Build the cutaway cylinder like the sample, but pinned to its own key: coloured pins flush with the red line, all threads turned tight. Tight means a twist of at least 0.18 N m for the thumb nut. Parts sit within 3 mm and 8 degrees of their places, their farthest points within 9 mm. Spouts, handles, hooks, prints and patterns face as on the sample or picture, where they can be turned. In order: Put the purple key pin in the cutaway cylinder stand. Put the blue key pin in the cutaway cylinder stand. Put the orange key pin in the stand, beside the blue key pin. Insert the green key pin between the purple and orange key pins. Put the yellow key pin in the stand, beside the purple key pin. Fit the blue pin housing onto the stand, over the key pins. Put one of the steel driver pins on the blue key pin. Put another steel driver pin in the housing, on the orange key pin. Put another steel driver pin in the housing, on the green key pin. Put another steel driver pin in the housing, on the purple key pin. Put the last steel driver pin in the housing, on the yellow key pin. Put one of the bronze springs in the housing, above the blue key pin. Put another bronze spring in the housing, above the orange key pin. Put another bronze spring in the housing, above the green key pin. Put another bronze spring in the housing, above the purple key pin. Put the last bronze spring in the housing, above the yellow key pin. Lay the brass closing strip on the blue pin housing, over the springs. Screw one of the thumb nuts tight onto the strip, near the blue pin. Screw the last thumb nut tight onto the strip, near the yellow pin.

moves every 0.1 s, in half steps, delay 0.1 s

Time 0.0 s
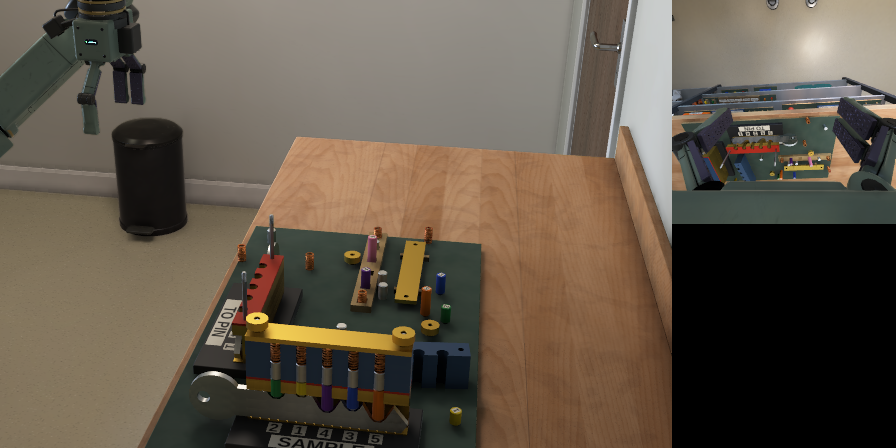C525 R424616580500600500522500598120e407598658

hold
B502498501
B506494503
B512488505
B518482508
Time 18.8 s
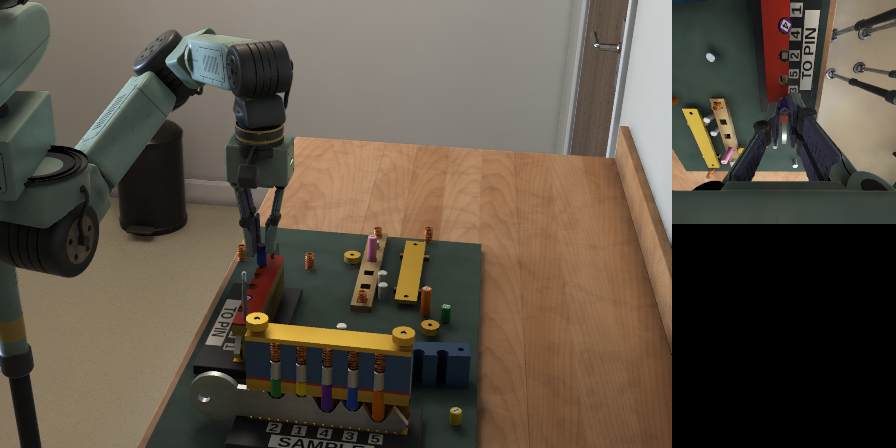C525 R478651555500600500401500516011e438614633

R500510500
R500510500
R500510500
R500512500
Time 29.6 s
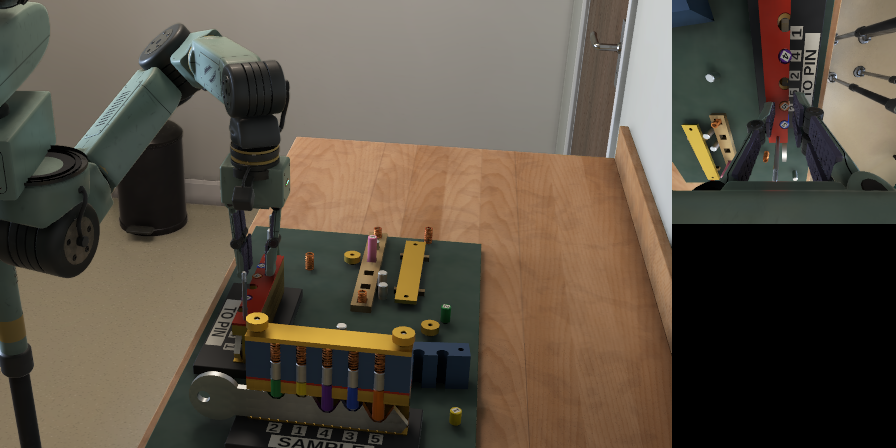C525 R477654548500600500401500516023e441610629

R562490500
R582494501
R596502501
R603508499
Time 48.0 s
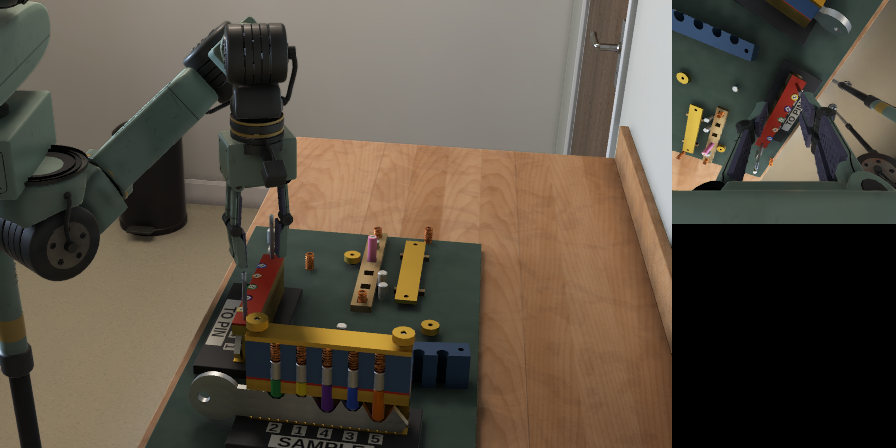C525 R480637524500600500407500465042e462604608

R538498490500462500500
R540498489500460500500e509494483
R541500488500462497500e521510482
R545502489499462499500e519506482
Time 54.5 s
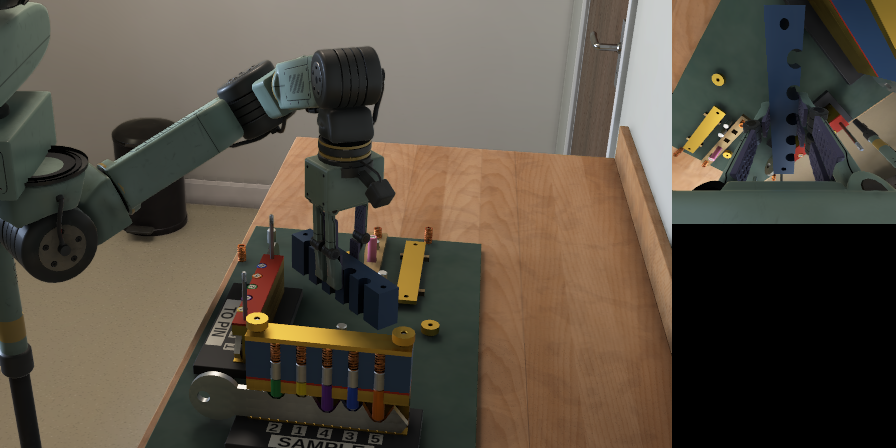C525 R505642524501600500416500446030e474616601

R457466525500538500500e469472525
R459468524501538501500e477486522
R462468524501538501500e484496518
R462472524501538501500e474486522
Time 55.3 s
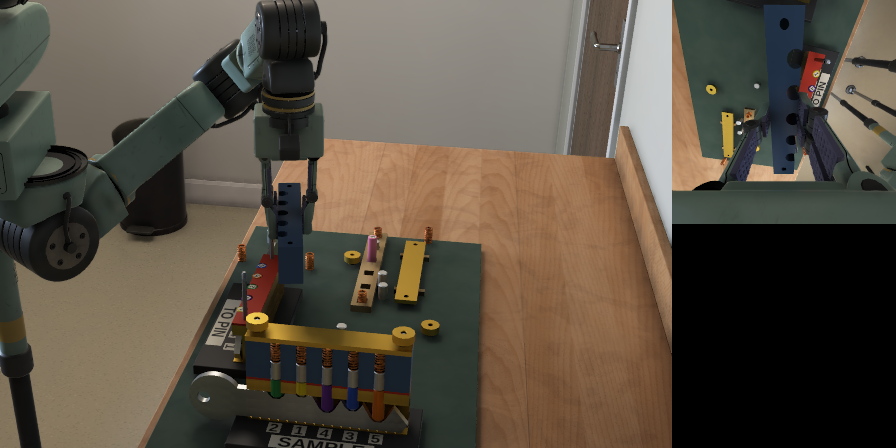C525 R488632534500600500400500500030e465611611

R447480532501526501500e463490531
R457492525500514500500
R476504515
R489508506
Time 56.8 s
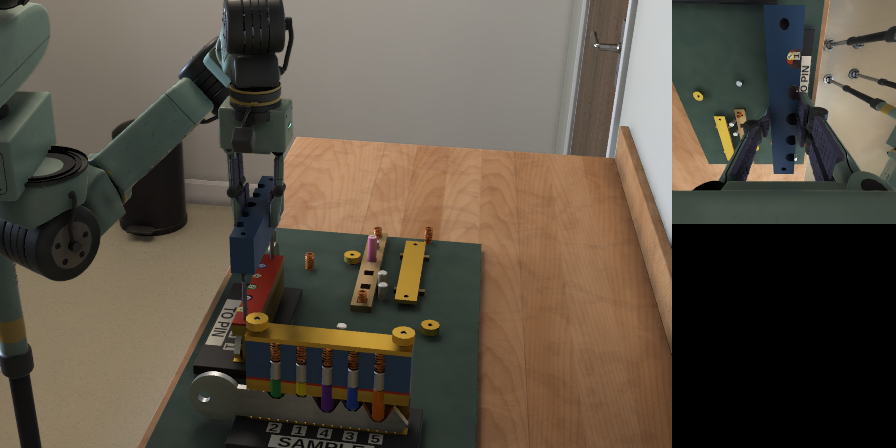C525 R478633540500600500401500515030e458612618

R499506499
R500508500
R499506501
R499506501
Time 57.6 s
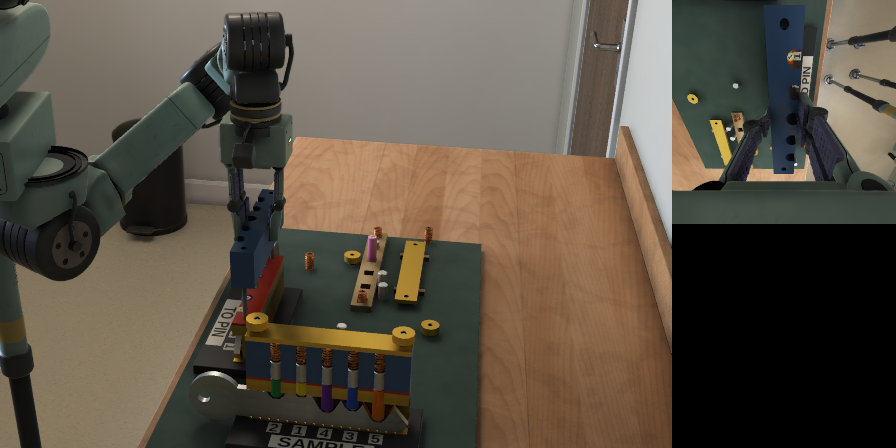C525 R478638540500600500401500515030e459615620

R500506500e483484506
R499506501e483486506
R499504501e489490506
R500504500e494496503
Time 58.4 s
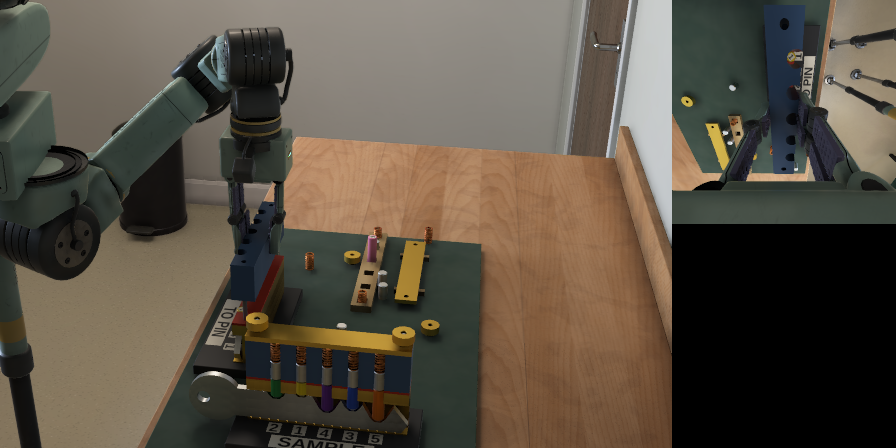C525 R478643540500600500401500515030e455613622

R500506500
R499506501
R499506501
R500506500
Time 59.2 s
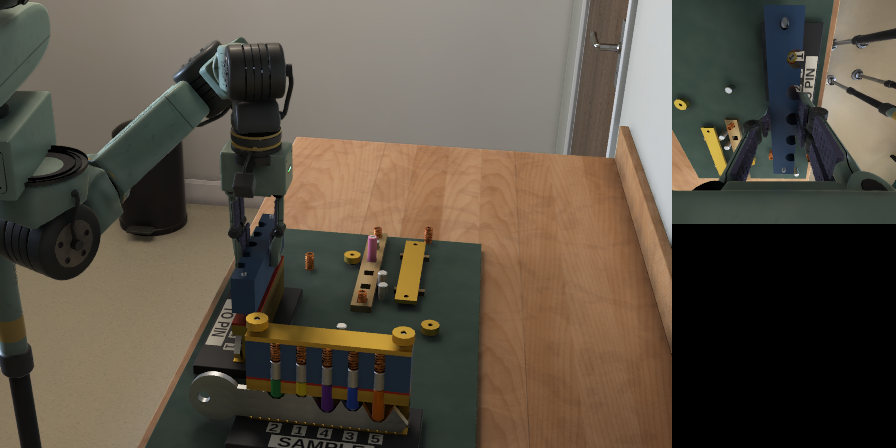C525 R478647540500600500401500515030e455615623

R500506500
R500506500
R500506500
R499506501
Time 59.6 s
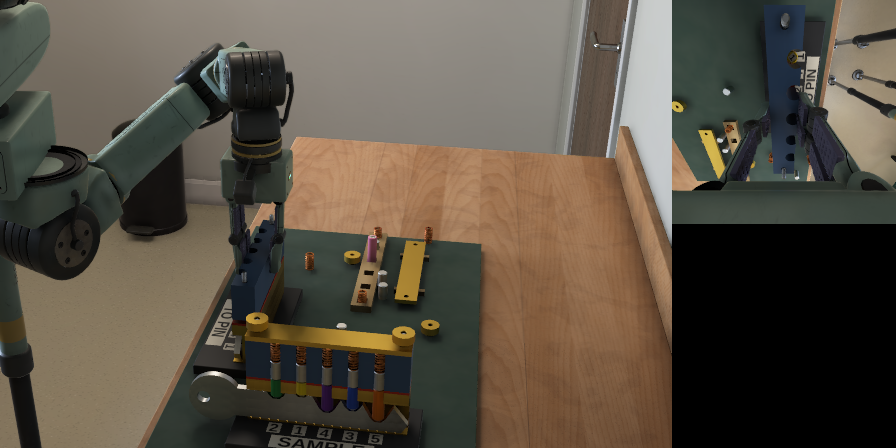C525 R478650540500600500401500515030e456616623

hold
hold
hold
R500496500
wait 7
R500500500500500500513
hold
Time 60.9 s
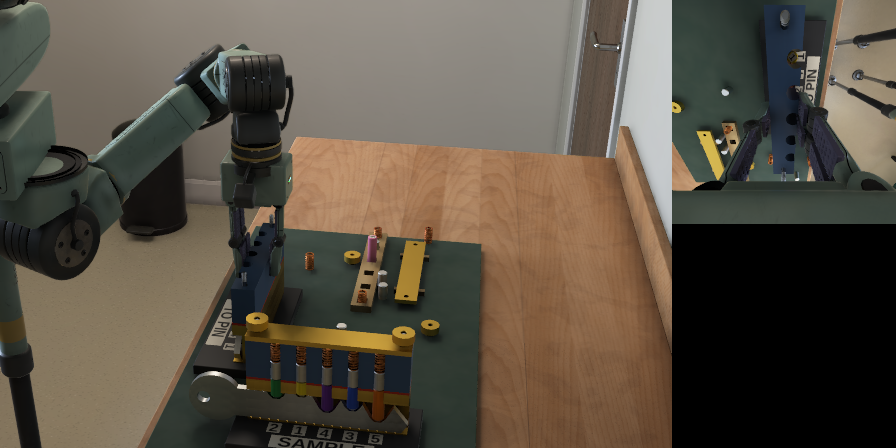C525 R478651540500600500401500515030e456617623

hold
hold
hold
hold
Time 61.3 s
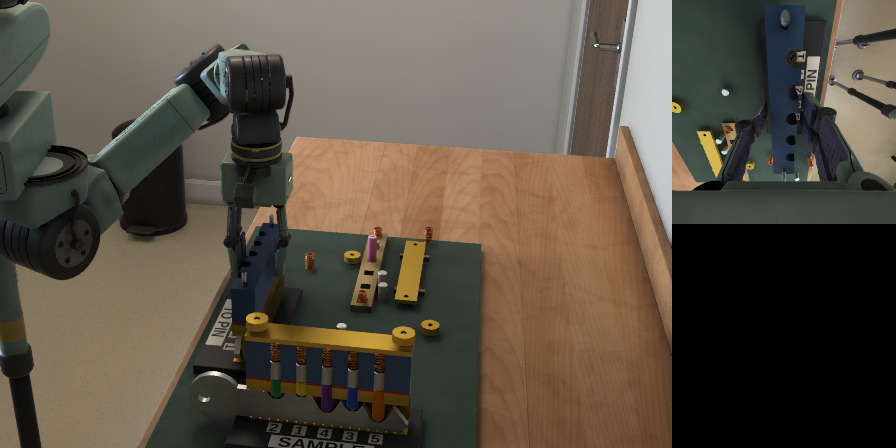C525 R478651540500600500401500515043e456617623

R500498500
R500488500
R500474500
R497454500
R499442504500500500480
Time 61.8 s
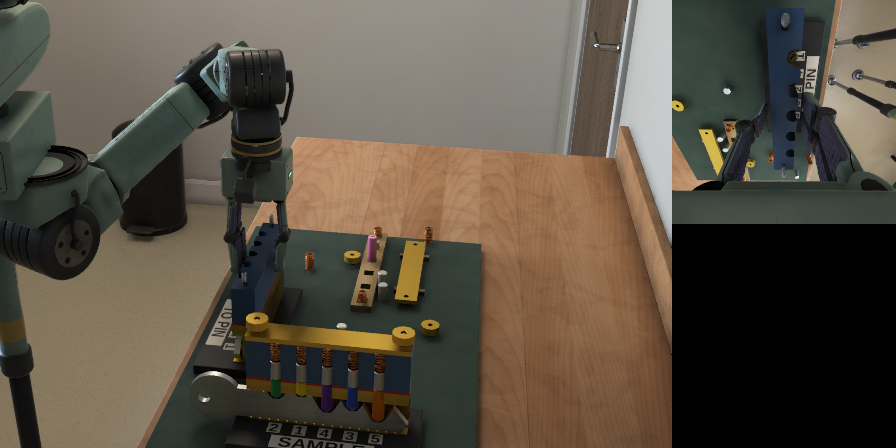C525 R478648540500600500401500515043e455615623

R500440517
R501452533
R500470557e460498528
R501486578e435500545
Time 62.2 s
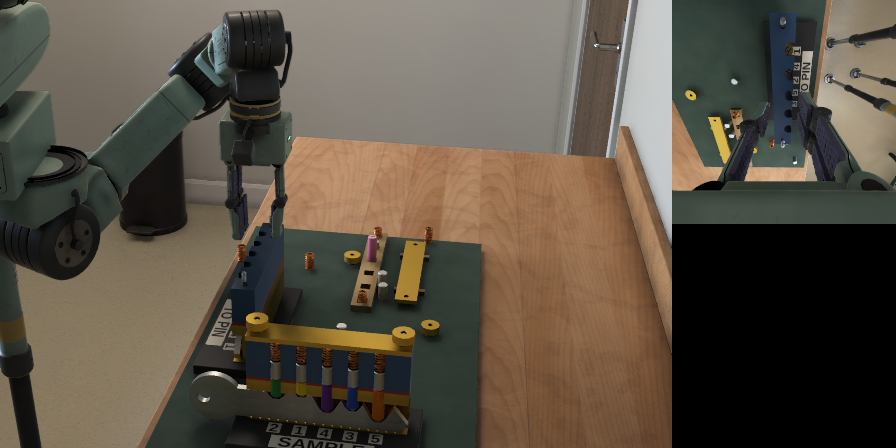C525 R478637543500600500401500515032e453612623

R499502593e413500552
R501516600e406508553
R501528603e401510547
R501534600e401508539
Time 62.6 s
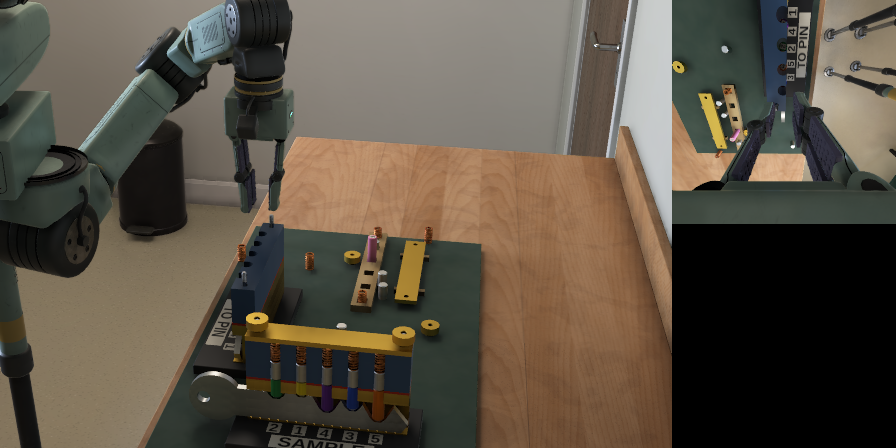C525 R478636559500600500401500515023e437613633

R499538599e409516533
R499540596e414516526
R499546593e422520521
R501550592e424514514
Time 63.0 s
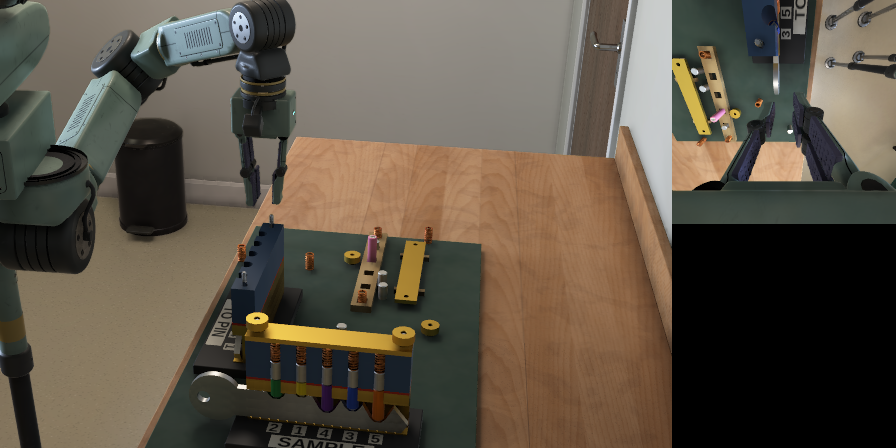C525 R478643580500600499401500515023e418616641

R501554586e433516509
R501558581e443524511
R500560565e450512504
R500554548e463504500
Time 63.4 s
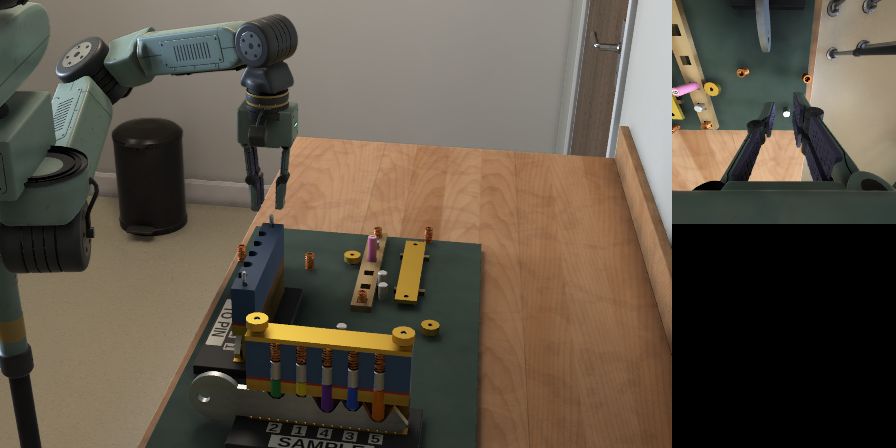C525 R478655601500600499401500515023e403621644

R500544531
R501532518
R501522510
R501512504
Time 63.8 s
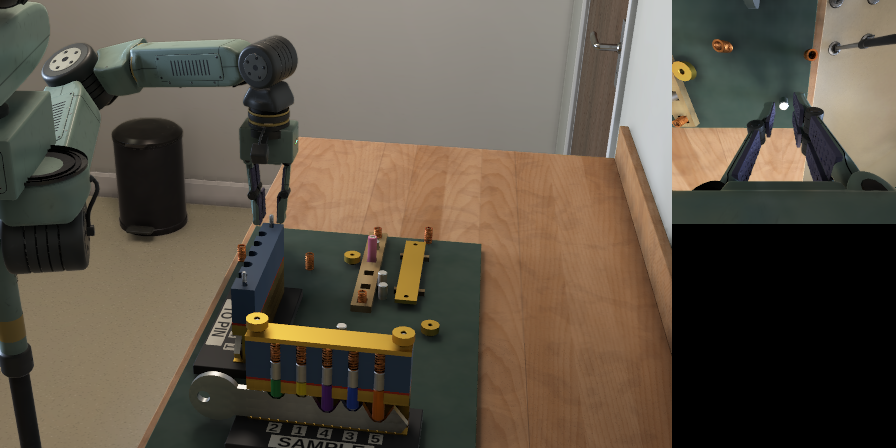C525 R478665608500600500401500515023e398623644

hold
hold
R500502500
R501508501
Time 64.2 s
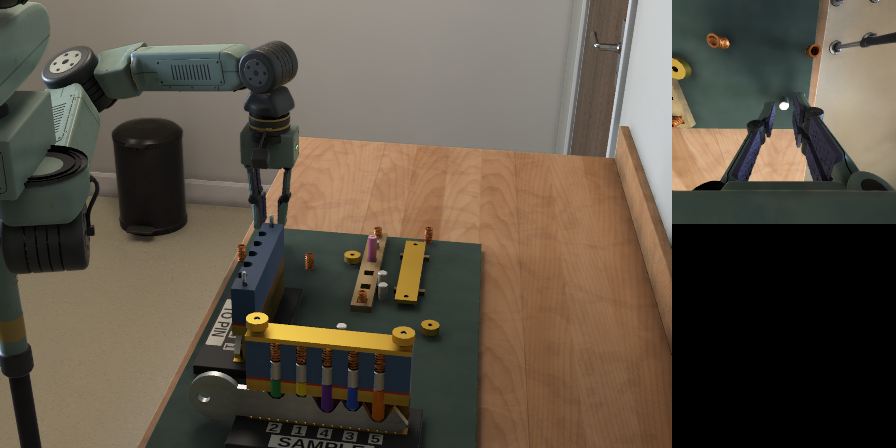C525 R479667609500600500401500515023e397624645

R501514504
R500518503
R500520500
R500516500
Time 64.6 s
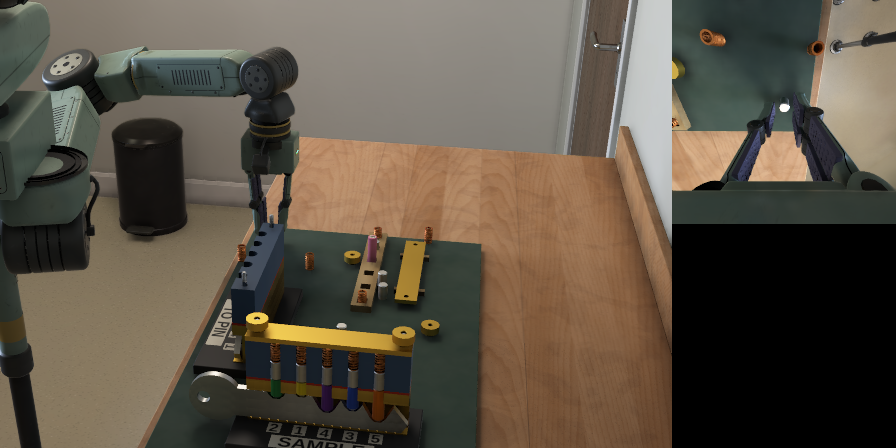C525 R479669609500600500401500515023e397625645

R501512501
hold
hold
R499500499500500500486
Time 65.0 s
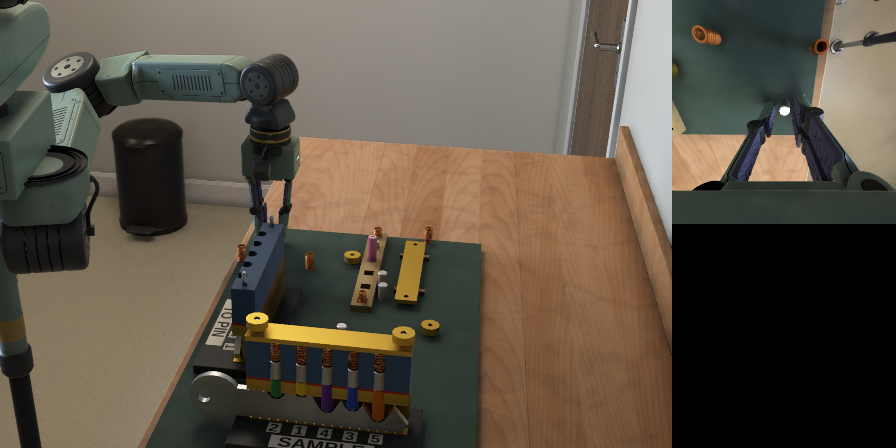C525 R479672609500600500401500515023e397627645

hold
R500500500
hold
hold
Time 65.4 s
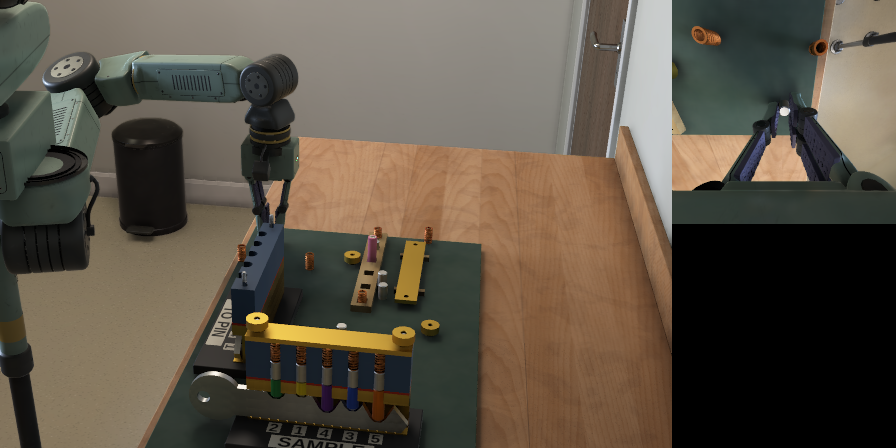C525 R479672609500600500401500515012e397627645

R500500500500500500495
R500500500500500500495
hold
R500498500500500500504
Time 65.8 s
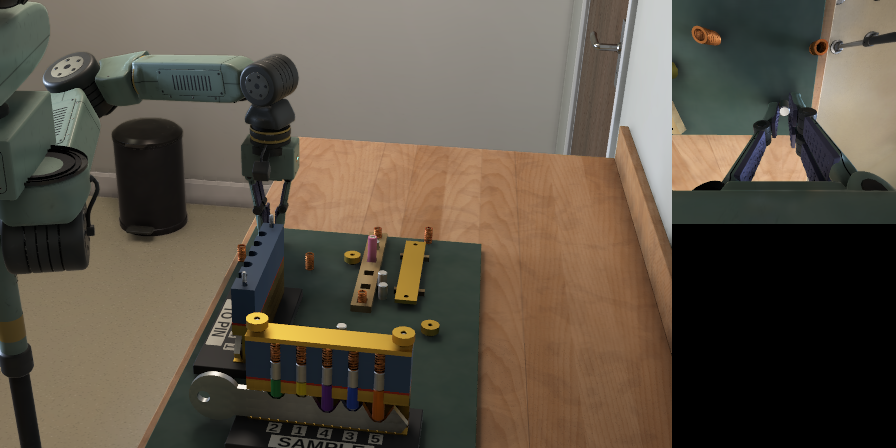C525 R479672609500600500401500515012e397627645

R500486500
R500472497
R500454483
R499440467
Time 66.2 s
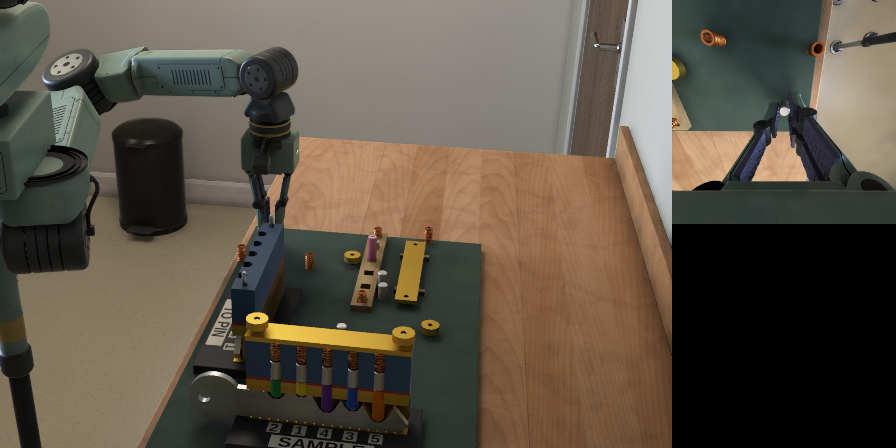C525 R479668609500600500401500515012e397625645

R499430448
R499428434
R500430421
R501434418e559474486
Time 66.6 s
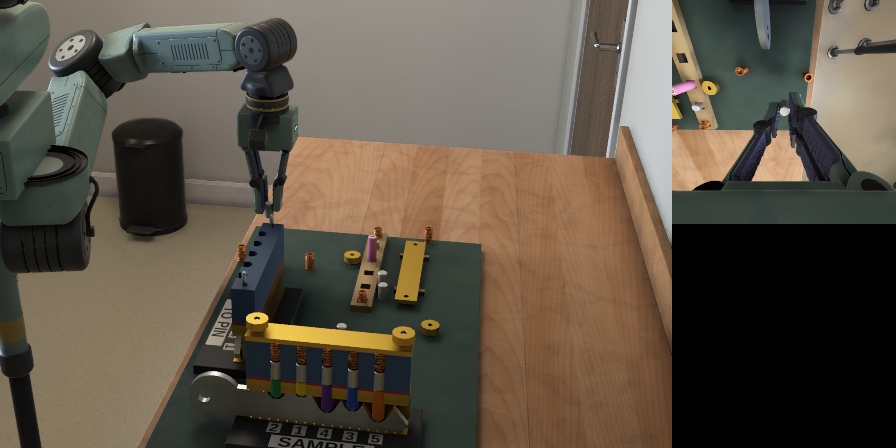C525 R479655599500600500401500515012e402617642

R501438415e574490489
R499440411e586496488
R498446409e586488479
R498452409e577474469
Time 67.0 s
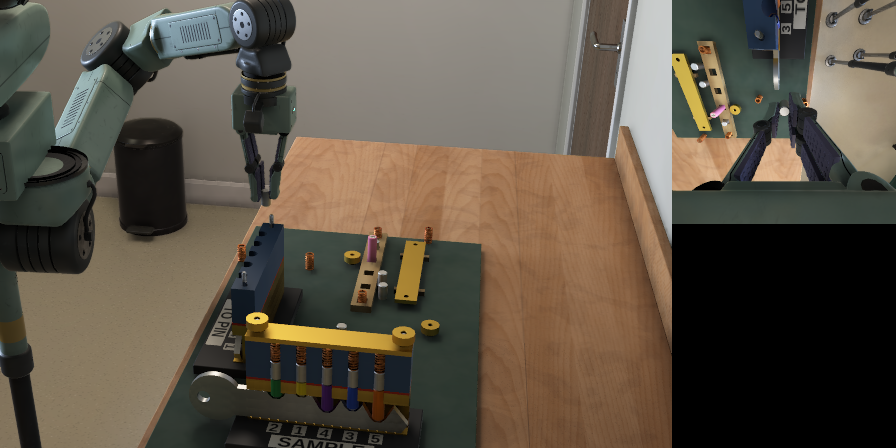C525 R478640579500600500401500515012e416612639

R499462408e568468464
R501474412e567474462
R500494429e554486472
R500512449
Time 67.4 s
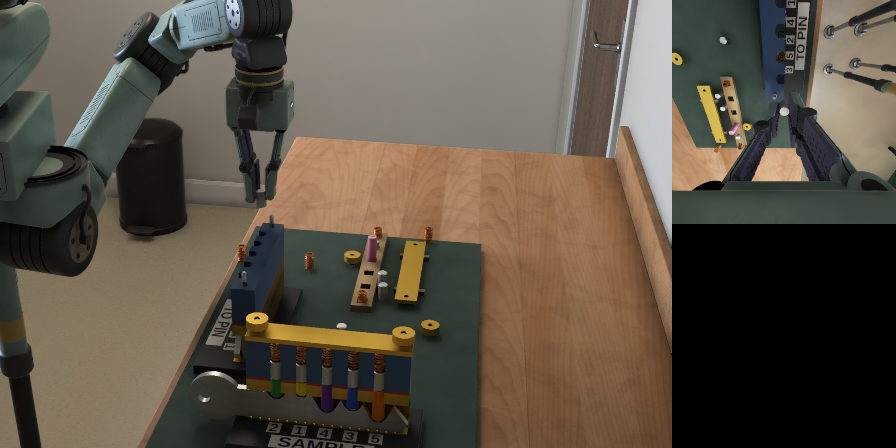C525 R478633561500600500401500515012e431606632

R499524470
R499528487
R500524497
R501514501
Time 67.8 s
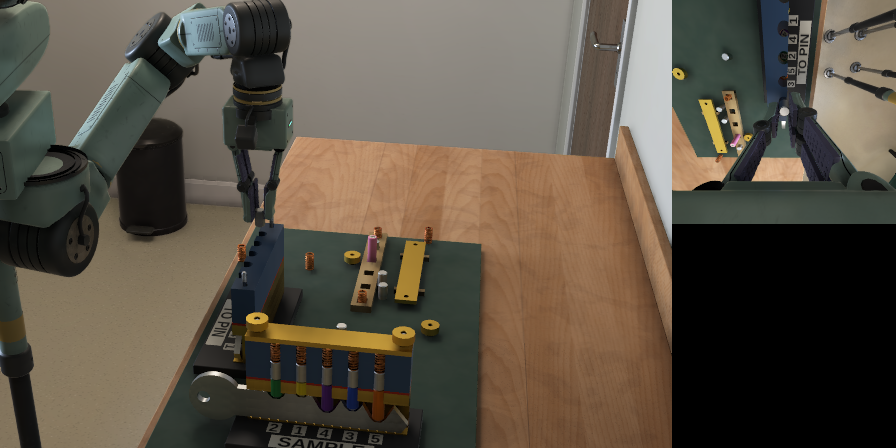C525 R478638555500600500401500515012e436606630

hold
R500502500
hold
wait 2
R500504500
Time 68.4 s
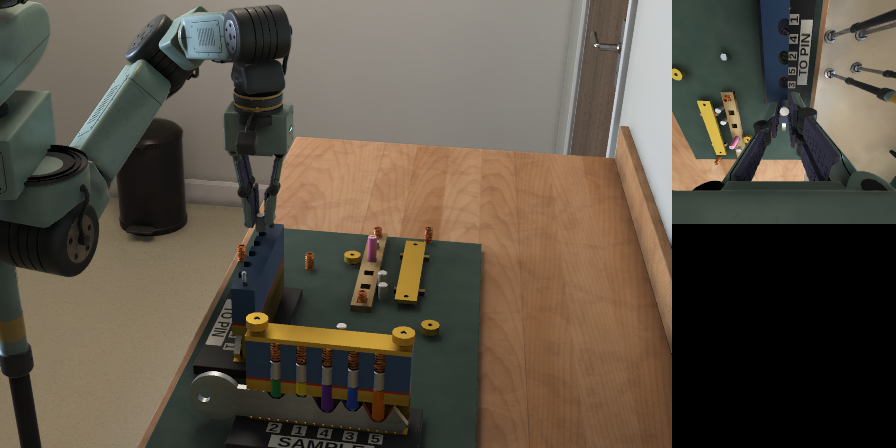C525 R478639555500600500401500515012e436607630

R501508501
R501510501
R499510501
R499510501
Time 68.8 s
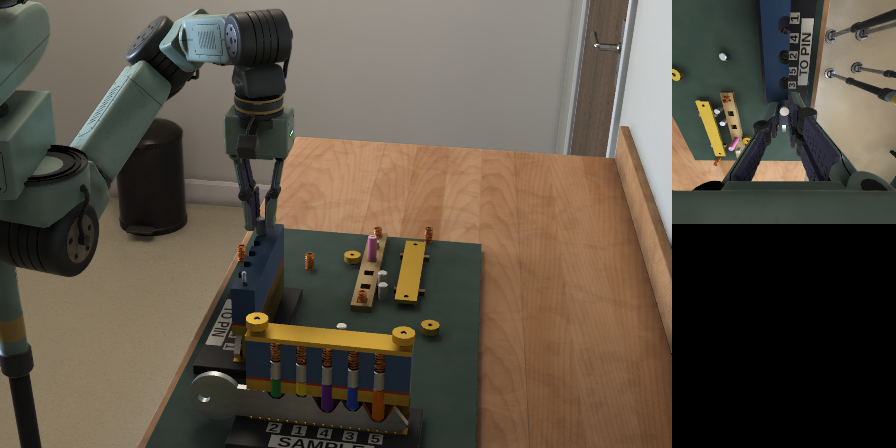C525 R478641555500600500401500515012e436607630

R500510500
R501510499
R500510500
R500508500
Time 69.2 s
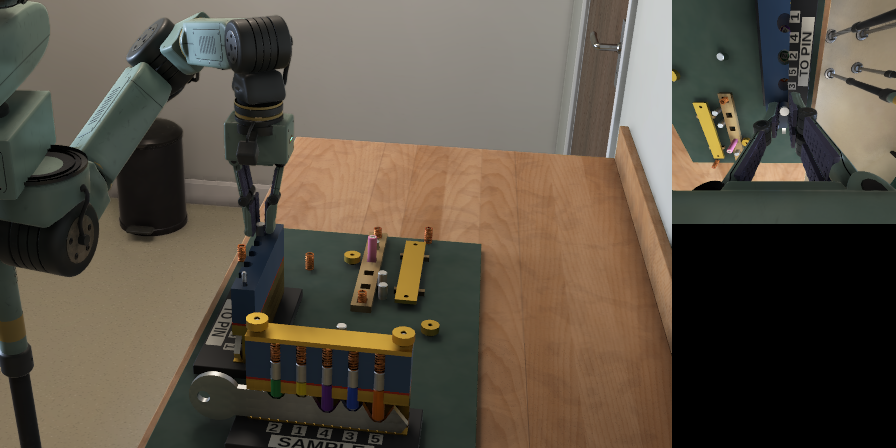C525 R478643555500600500401500515012e436608631

R500504500500500500511
hold
R500500500
hold
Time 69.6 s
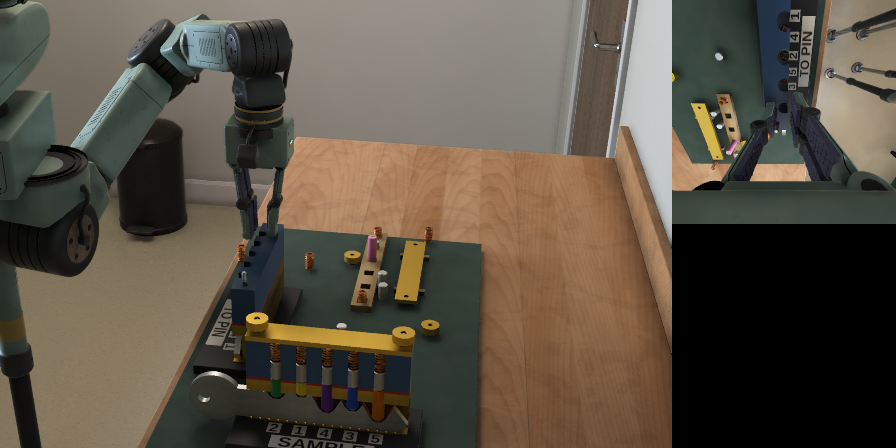C525 R478644555500600500401500515018e436609631

hold
hold
R500486500500502500500
R504472501500504500500
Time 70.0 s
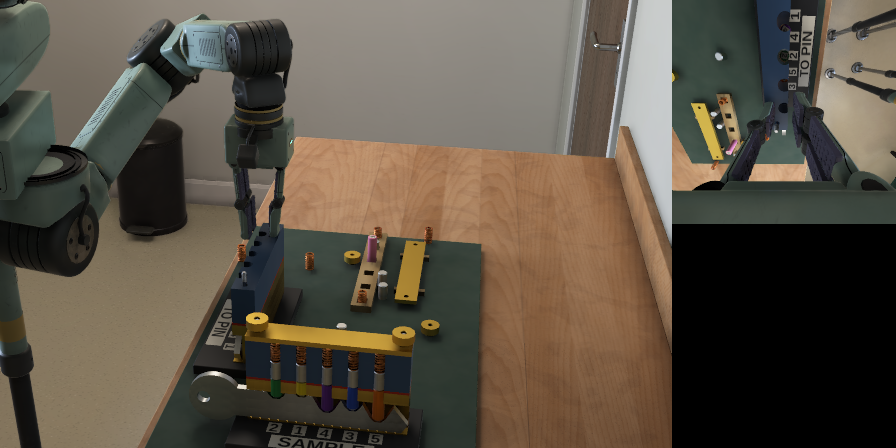C525 R478644555500600500401500515023e436609631

R514460506500508500500
R530460513500512500500
R554474526500516500500
R573494537501518499500
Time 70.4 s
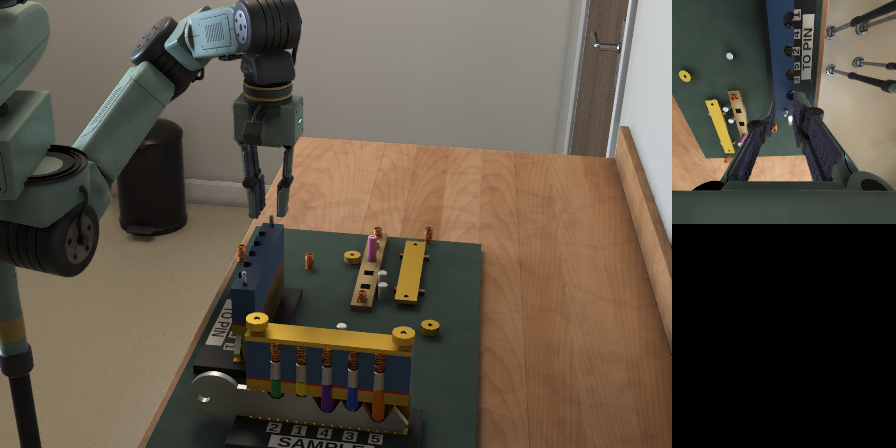C525 R481637557500600500402500521023e438608630

R582514549501518499500
R584528557500516500500e524534504
R582540566500514500500e504520507
R576546571501514499500e493512510
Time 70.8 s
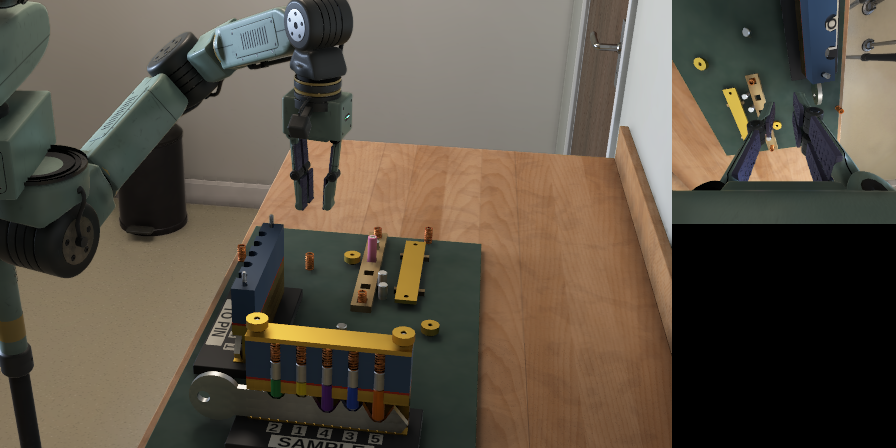C525 R499639568499600499406500534023e444613630

R566550575501516499500e494522514
R556554577501514499500e494530517
R549560578501512499500e483518517
R542562579500512497500e480516517
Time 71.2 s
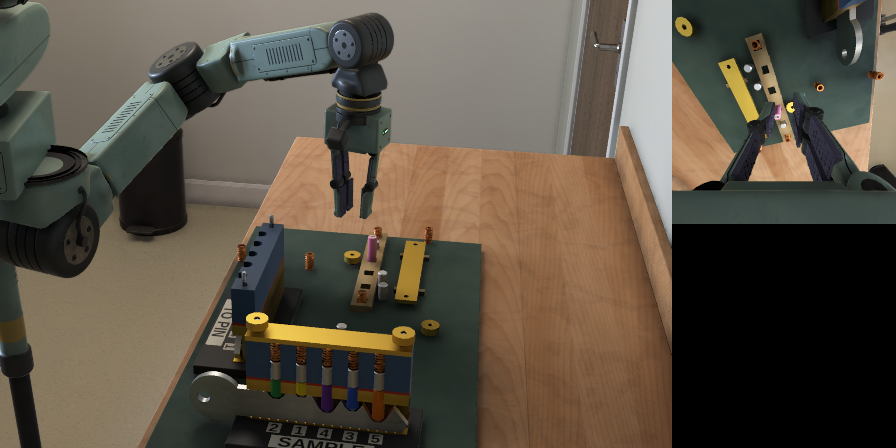C525 R513650583499600500410499543023e444618632

R532558572500508497500
R525558562501504499500
R517548543501502499500
R510536527
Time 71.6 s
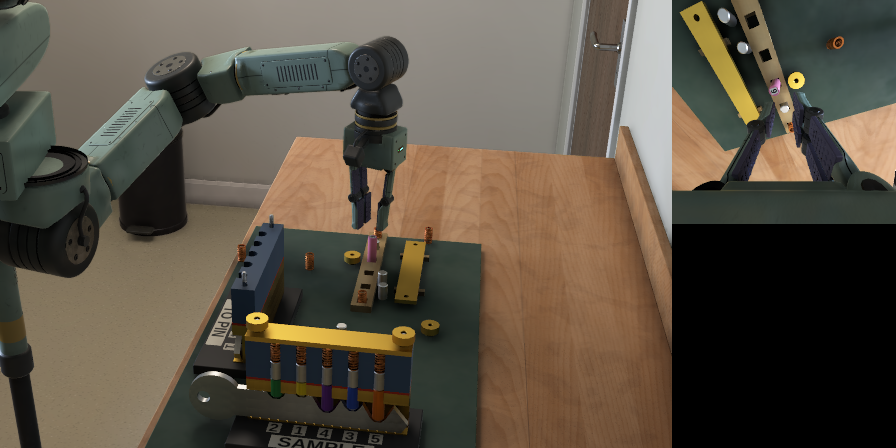C525 R519662597499600500412499548023e441623635

R504524516
R503514509
hold
hold
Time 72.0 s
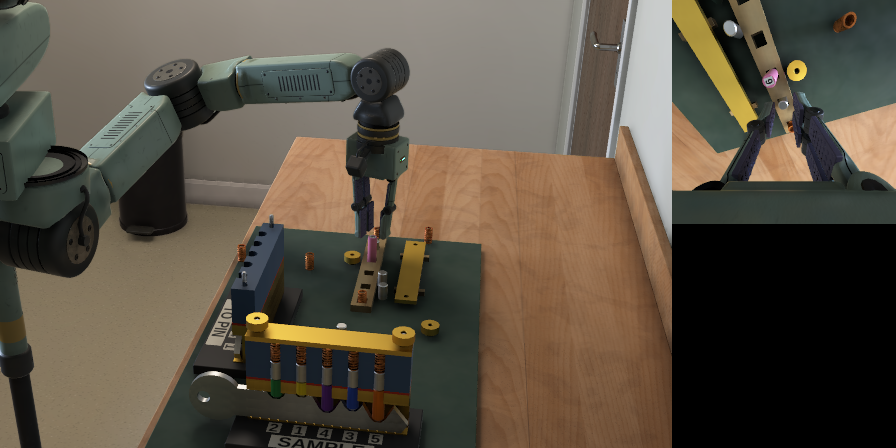C525 R520667600500600500412500548023e440626637

hold
R501508501
R503516500
R503522500
R501522499
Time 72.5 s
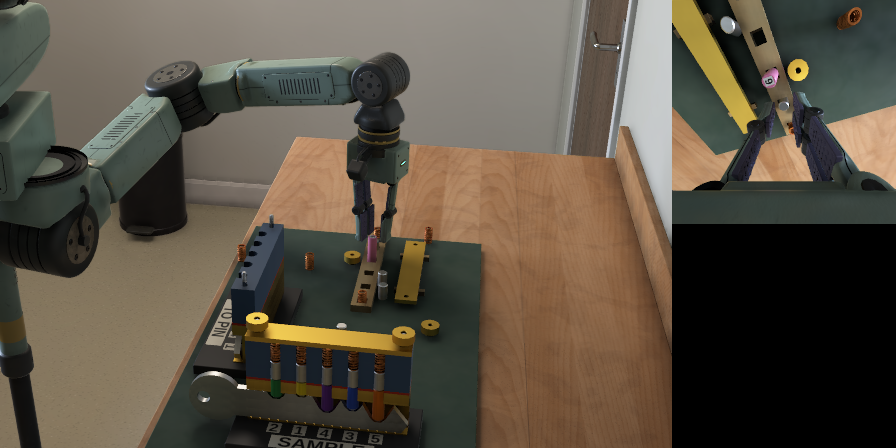C525 R521669600500600500412500548023e440627637

R500516500
R500510500
hold
R500502500
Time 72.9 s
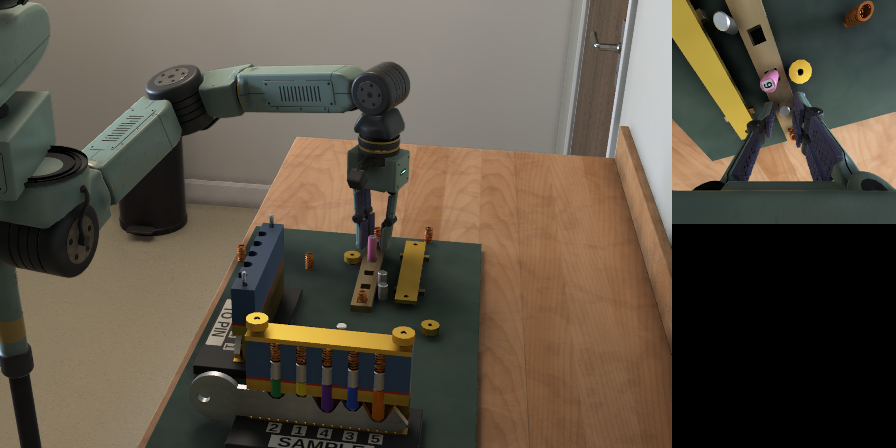C525 R521672600500600500412500548023e440629638

R500500500500500500486
hold
hold
hold
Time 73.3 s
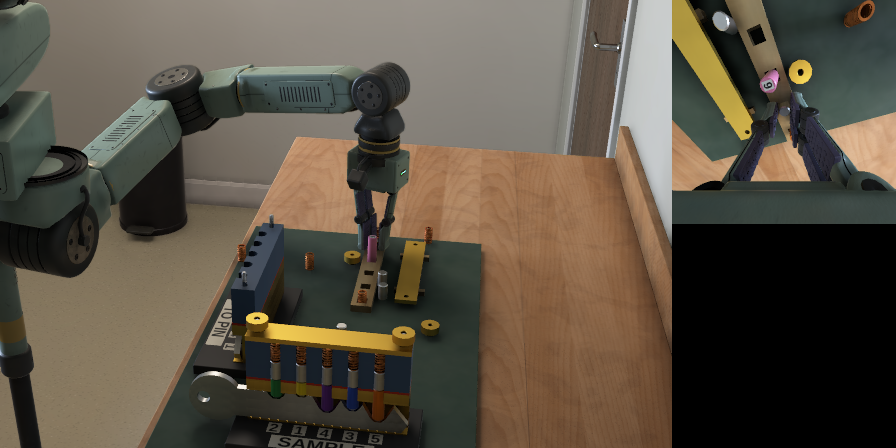C525 R521672600500600500412500548013e440629638

R500500500500500500495
hold
R500498500
R500486500
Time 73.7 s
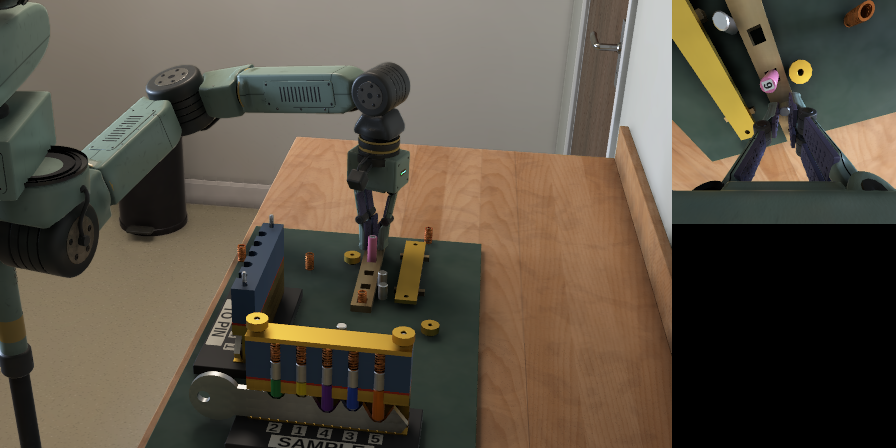C525 R521672600500600500412500548011e440629638

R500472500
R496452496
R489436489
R476424473500498500500
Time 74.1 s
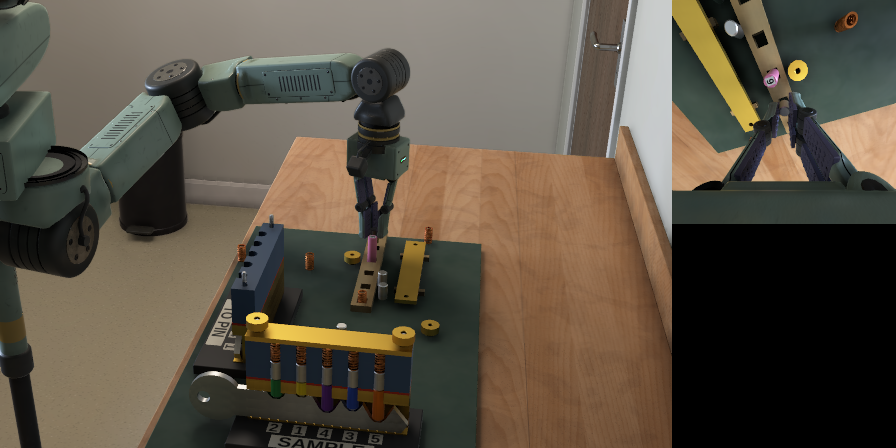C525 R520665599500600500412500548011e441626637

R465422456
R454428442
R447436435
R441446432
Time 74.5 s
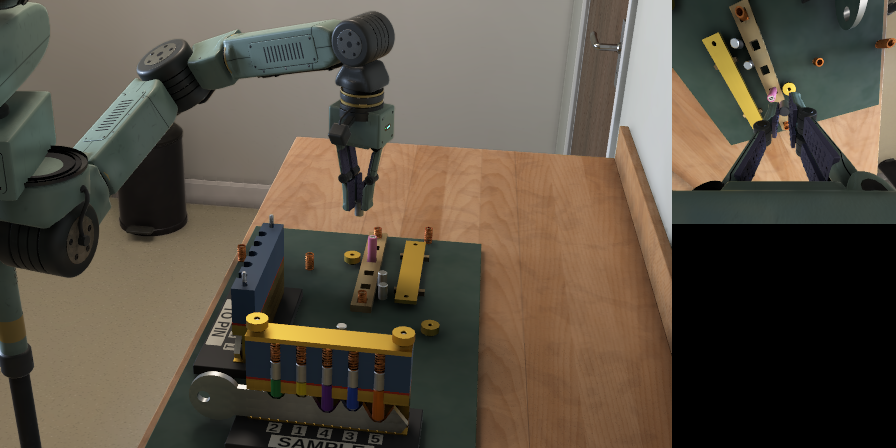C525 R512649590501600500412501547011e439618634

R438452426499498501500
R437458425
R438464423
R437470422499498501500
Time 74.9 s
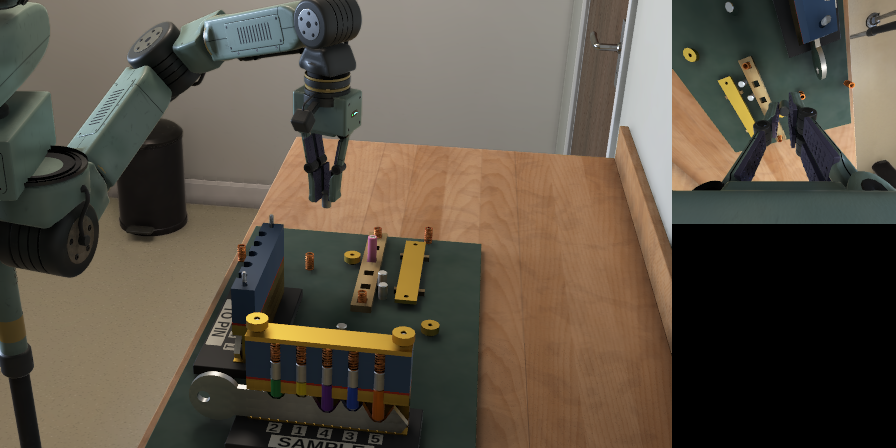C525 R499639574501600500412500547011e436610632

R435474420e493462479
R434480419e499466479
R433488420e520490483
R444502432499498501500e528502489
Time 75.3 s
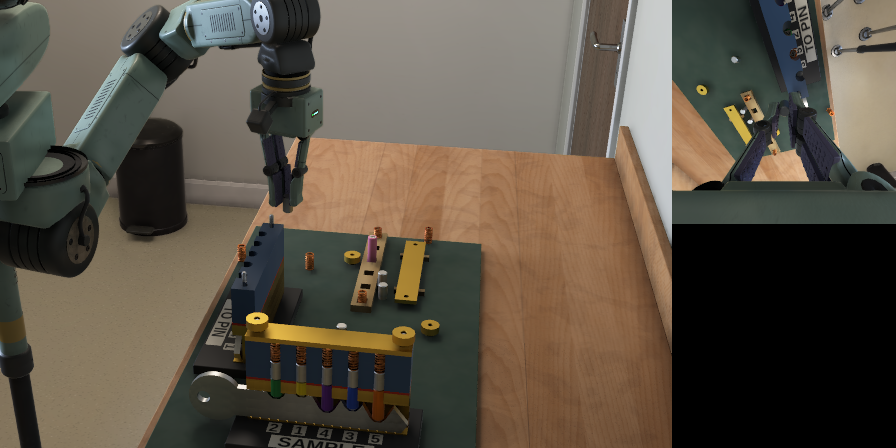C525 R486634558501600501411500546011e435603628

R455514446
R471522464
R485524482
R496520493
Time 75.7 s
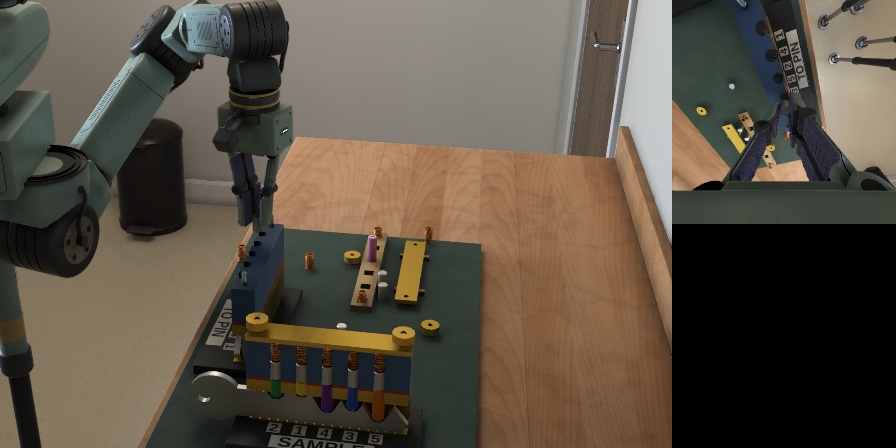C525 R478636549501600501411500545011e439602626

R500514497
hold
hold
hold
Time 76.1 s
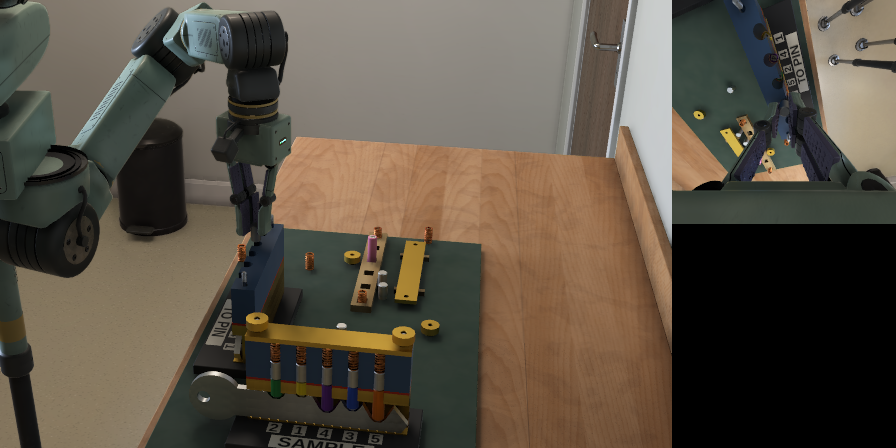C525 R477639548500600500411500545011e439603626

R500502503
R500506503
R500510500
R500512500
R500510500
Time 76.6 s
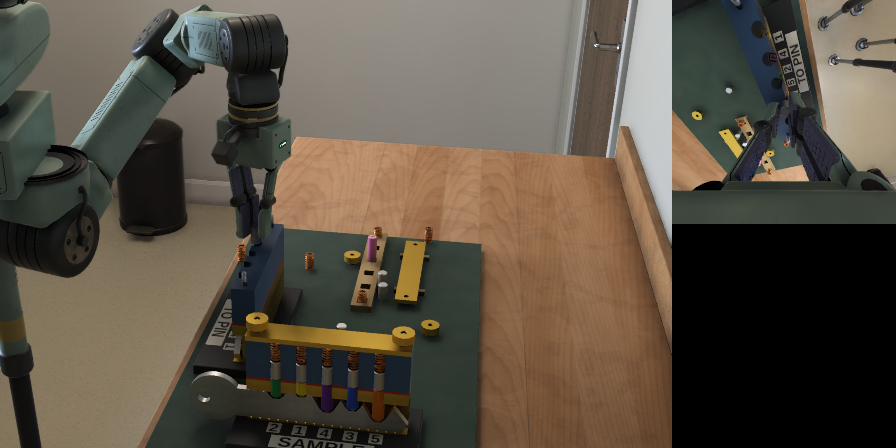C525 R477641548500600500411500545011e439604626

R500510500
R500510500
R500510500
R500508500
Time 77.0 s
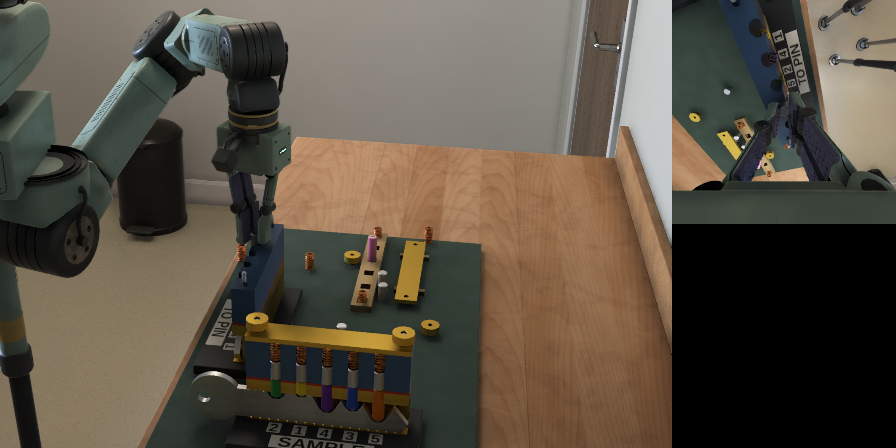C525 R477643548500600500411500545011e440605627

R500506500
R500502500500500500512
hold
hold
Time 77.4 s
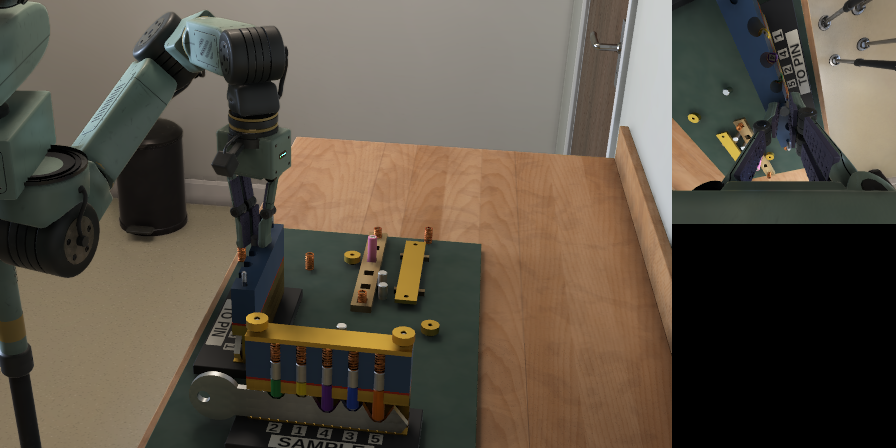C525 R477644548500600500411500545014e440605627

hold
hold
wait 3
R501490501
R506480500500496500500e513504496
